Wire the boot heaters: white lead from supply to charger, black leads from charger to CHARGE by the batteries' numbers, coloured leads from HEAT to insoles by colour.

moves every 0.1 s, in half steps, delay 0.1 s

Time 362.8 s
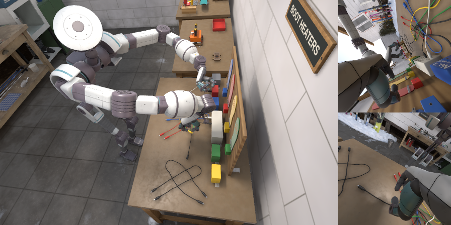C551 R506754410507599485402510515010t524536633i526580636m509555593e431660392 L549726477568508427572511569011t524464633i526420636m509446593e462703620

R484558423450504519500e524574535 L529472445454488543500
R483564429468510512500e512572516 L537476446462492531500
R490554449484512506500e506552511 L538482460475494517500
R494538473493508501500 L528492475488494508500
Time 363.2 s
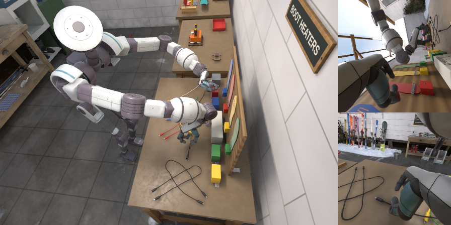C551 R502766393493588453401500515010t524536633i526580636m509555593e436674399 L554721467572508431556552564011t524464633i526420636m509446593e463719611

R499518493 L517498492
R498504499
R498498499500500500500
hold
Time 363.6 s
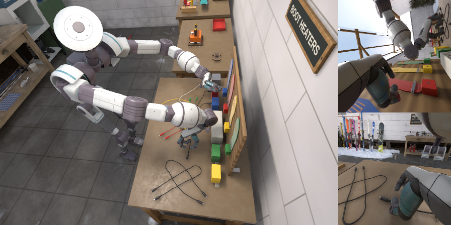C551 R501771389491587451402500519010t524536633i526580636m509555593e437678400 L559720464573507432553558563011t524464633i526420636m509446593e464723606

hold
L501500498
R501502498
R499504493
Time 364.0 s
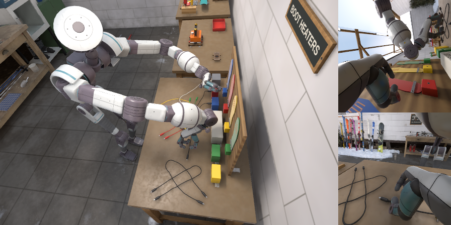C551 R501771389490587451402500519010t524536633i526580636m509555593e437678400 L558720464573506432553558563011t524464633i526420636m509446593e464723606

R498510486500504500500
R497516477499506497500
R499522473499506497500e491530485
R500524471499504497500e491536485
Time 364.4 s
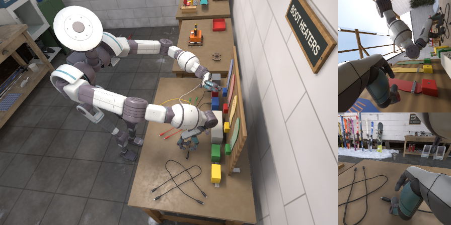C551 R500773387490587451402500521010t524536633i526580636m509555593e436680399 L558720464573506432553558563011t524464633i526420636m509446593e464723606

R500528476
R502530481
R500532489500500500500
R500532491
